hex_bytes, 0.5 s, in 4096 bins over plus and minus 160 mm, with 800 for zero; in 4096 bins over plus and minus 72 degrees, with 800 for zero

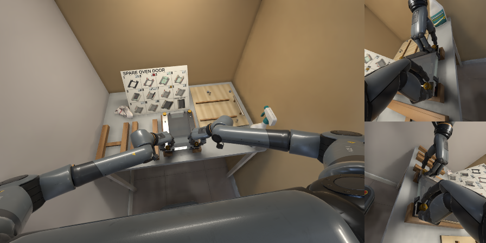R 82 711 348, 1 100 0, -98 0 21, 22, tips 17 28 124, 25 67 124, 6 66 125, -13 40 66. L -83 708 324, 1 100 -1, -74 0 -67, 23, tips 17 -27 124, 25 -66 125, 6 -66 125, -13 -40 66. Base. Camera 760, 0 82 57, 100 0 0

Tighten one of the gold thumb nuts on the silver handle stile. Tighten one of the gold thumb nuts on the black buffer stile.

7F38057FC8097F025EC3B8008008008008008008008008008008008007F87EC7FB8097F824EC23800800800800800800800800800800800800800800800
